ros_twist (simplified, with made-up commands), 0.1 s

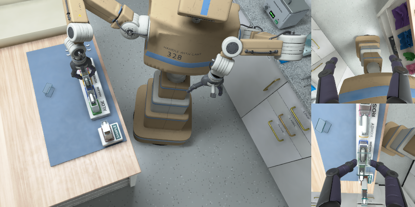R 212 -485 240, 0 0 -100, -42 91 0, 25, tips 0 -21 145, 0 21 146. L 270 84 310, 0 0 -100, 0 -100 0, 126, tips 0 75 146, 0 -74 147. Base. Camera 771 -207 1269, -40 6 -91, -6 99 10

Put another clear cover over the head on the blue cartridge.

right_twist: {linear: {x: 0.002, y: -0.009, z: -0.056}, angular: {x: 0.00, y: 0.00, z: 0.00}}
right_gripper: {position: 0.011}
right_thumb: {thumb_x: 0.000, thumb_y: 0.000, thumb_z: 0.000}
right_index: {index_x: 0.000, index_y: 0.000, index_z: 0.000}
left_twist: {linear: {x: 0.000, y: 0.000, z: 0.000}, angular: {x: 0.00, y: 0.00, z: 0.00}}
left_gripper: {position: 0.126}
left_thumb: {thumb_x: 0.000, thumb_y: 0.000, thumb_z: 0.000}
left_index: {index_x: 0.000, index_y: 0.000, index_z: 0.000}
cmd_vel: {linear: {x: 0.000, y: 0.000}, angular: {z: 0.00}}
